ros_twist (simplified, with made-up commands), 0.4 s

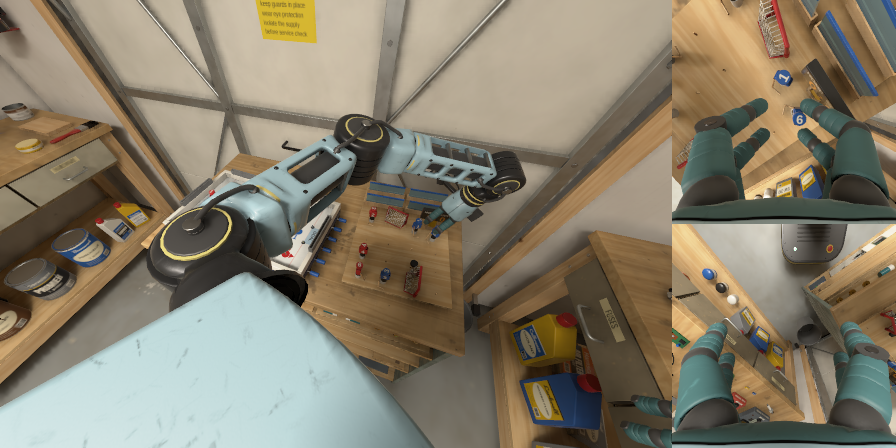R 358 -202 289, 0 0 -100, 0 100 0, 112, tips 19 -66 131, 19 66 131, -19 66 131, -19 -66 131. L 584 225 110, -1 30 -95, 100 2 0, 32, tips 19 24 131, 19 -24 131, -19 -24 131, -19 24 131. Base. Head 53 50. Camera 100 61 602, 38 52 -77, 80 -60 0

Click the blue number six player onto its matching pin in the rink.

right_twist: {linear: {x: -0.001, y: -0.002, z: 0.000}, angular: {x: 0.00, y: 0.00, z: 0.00}}
right_gripper: {position: 0.112}
right_thumb: {thumb_x: 0.000, thumb_y: 0.000, thumb_z: 0.000}
right_index: {index_x: 0.000, index_y: 0.000, index_z: 0.000}
right_middle: {middle_x: 0.000, middle_y: 0.000, middle_z: 0.000}
right_ring: {ring_x: 0.000, ring_y: 0.000, ring_z: 0.000}
left_twist: {linear: {x: 0.022, y: -0.031, z: -0.043}, angular: {x: 0.01, y: 0.01, z: -0.03}}
left_gripper: {position: 0.031}
left_thumb: {thumb_x: 0.000, thumb_y: 0.000, thumb_z: 0.000}
left_index: {index_x: 0.000, index_y: 0.000, index_z: 0.000}
left_middle: {middle_x: 0.000, middle_y: 0.000, middle_z: 0.000}
left_ring: {ring_x: 0.000, ring_y: 0.000, ring_z: 0.000}
cmd_vel: {linear: {x: 0.000, y: 0.000}, angular: {z: 0.000}}
head: {pan: 0.00, tilt: 0.00}
